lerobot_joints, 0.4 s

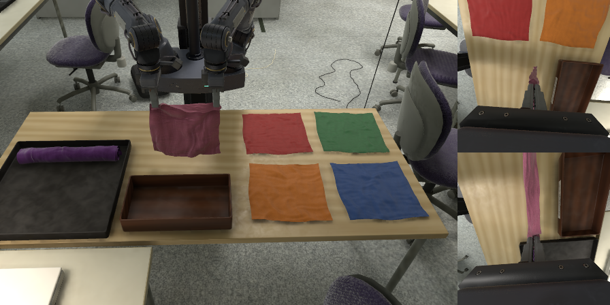R joints -7 48 21 56 -34 87 -62, 589 -104 266, 0 0 -100, 100 0 0, 2. L joints -18 48 1 55 -20 84 -69, 590 95 265, 0 0 -100, 100 -1 0, 2. Torso joints 471. Base. Camera 1567 88 927, -74 4 -67, 4 100 1
{"right_j1.pos": -7.4, "right_j2.pos": 48.1, "right_j3.pos": 21.1, "right_j4.pos": 55.9, "right_j5.pos": -33.8, "right_j6.pos": 87.3, "right_j7.pos": -62.4, "right_grip.pos": 2, "left_j1.pos": -17.8, "left_j2.pos": 47.5, "left_j3.pos": 0.5, "left_j4.pos": 55.3, "left_j5.pos": -19.7, "left_j6.pos": 83.9, "left_j7.pos": -68.9, "left_grip.pos": 2, "t1.pos": 471.2, "forward.pos": 0.0, "left.pos": 0.0, "turn_left.pos": 0.0}

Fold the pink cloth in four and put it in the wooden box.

{"right_j1.pos": -7.4, "right_j2.pos": 48.2, "right_j3.pos": 21.1, "right_j4.pos": 55.7, "right_j5.pos": -33.9, "right_j6.pos": 87.3, "right_j7.pos": -62.5, "right_grip.pos": 0, "left_j1.pos": -17.8, "left_j2.pos": 47.7, "left_j3.pos": 0.5, "left_j4.pos": 55.1, "left_j5.pos": -19.7, "left_j6.pos": 83.9, "left_j7.pos": -68.9, "left_grip.pos": 0, "t1.pos": 471.2, "forward.pos": -0.1, "left.pos": -0.1, "turn_left.pos": 0.0}
